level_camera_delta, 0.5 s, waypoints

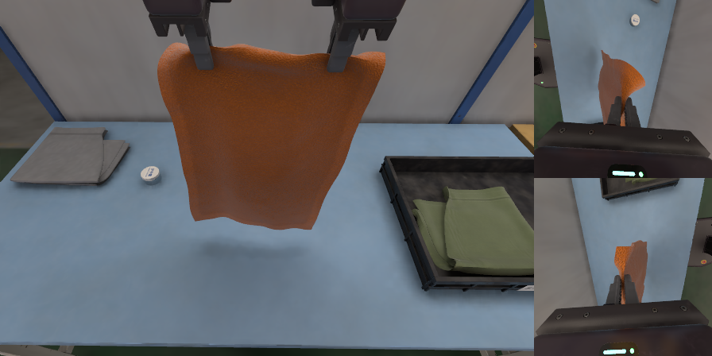R 88 151 332, 0 94 34, 1 34 -94, 6. L -79 149 337, 0 94 34, 0 -34 94, 6. Base. Head 0 49. Camera 647, 0 75 66, 100 0 0

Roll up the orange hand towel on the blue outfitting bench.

R499500527504500500501 L499500526504500500501 B500500500
